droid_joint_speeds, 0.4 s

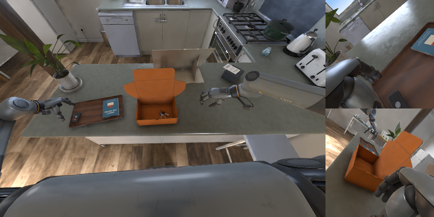R joints 17 92 -35 112 138 -42 -74, 464 -283 136, 8 24 -97, 34 91 25, 35, tips 17 21 123, 26 73 125, 6 73 125, -15 73 121. L joints -7 56 16 75 -105 55 147, 497 549 92, 0 0 -100, -100 6 0, 93, tips 17 9 123, 28 -100 125, 6 -102 125, -13 -40 67. Torso joints 809. Base. Head -4 57. Camera 120 -5 651, 54 -4 -84, -7 -100 0

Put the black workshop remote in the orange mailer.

[0.00, 0.00, 0.00, 0.00, 0.00, 0.00, -0.01, 0.63, 0.000, 0.000, 0.000, 0.000, 0.000, 0.000, 0.000, 0.000, 0.000, 0.000, 0.000, 0.000, -0.01, -0.19, -0.07, -0.07, -0.16, -0.19, 0.03, 0.12, 0.000, -0.010, -0.001, -0.002, 0.005, -0.002, 0.000, 0.006, 0.000, 0.000, 0.000, 0.004, 0.002, 0.000, 0.000, 0.000, 0.00, 0.00]
